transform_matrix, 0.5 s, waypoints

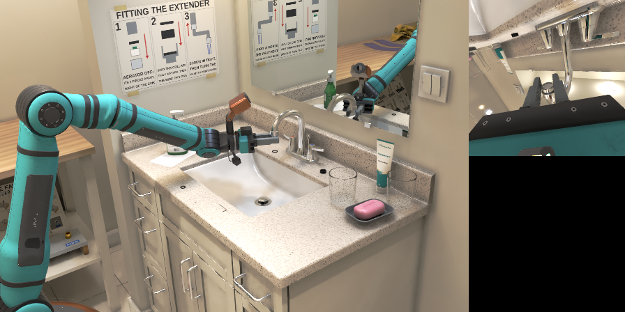R 727 560 104, 97 24 0, -24 97 1, 23. Base. Camera 927 -971 733, -20 89 -41, 98 19 -6
matrix: -0.003 -0.242 0.970 0.727 0.007 0.970 0.242 0.560 -1.000 0.008 -0.002 0.104; gripper: 0.023
base: 0.000 0.000 0.000

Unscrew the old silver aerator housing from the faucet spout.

matrix: -0.002 0.478 0.878 0.727 -0.003 0.878 -0.478 0.560 -1.000 -0.004 -0.001 0.103; gripper: 0.000
base: 0.000 0.000 -0.001
